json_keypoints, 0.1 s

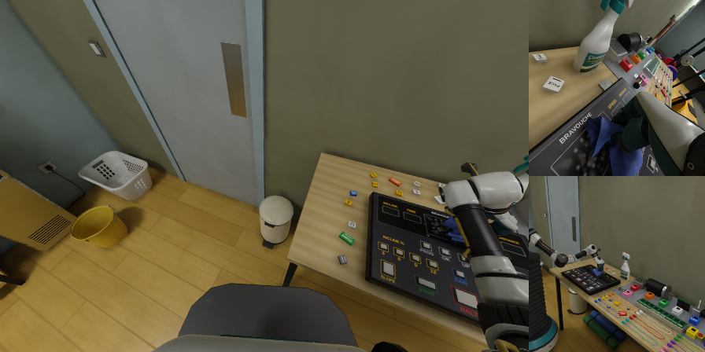R 384 -659 101, -1 0 -100, -9 -100 0, 6, tips 6 30 124, 21 48 125, 1 52 126, -13 49 122, -27 49 109. Base. Camera 75 -2 649, 67 4 -75, 5 -100 0
{"arm": {"points": [384.2, -659.3, 220.6, 384.6, -646.5, 100.6, 382.4, -672.1, 100.6], "thumb": [6.5, 29.5, 124.4], "index": [21.0, 48.4, 125.0], "middle": [1.2, 52.0, 126.1], "ring": [-12.8, 48.6, 122.3], "little": [-27.1, 48.8, 109.2]}, "base": [0.0, 0.0, 0.000]}

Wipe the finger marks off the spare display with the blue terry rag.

{"arm": {"points": [383.9, -658.6, 196.6, 385.1, -648.4, 76.7, 383.4, -668.4, 76.6], "thumb": [20.1, 75.5, 102.0], "index": [18.2, 25.2, 113.2], "middle": [5.2, 38.1, 118.6], "ring": [-11.5, 42.6, 119.3], "little": [-27.0, 48.8, 109.2]}, "base": [0.0, -0.2, 0.000]}
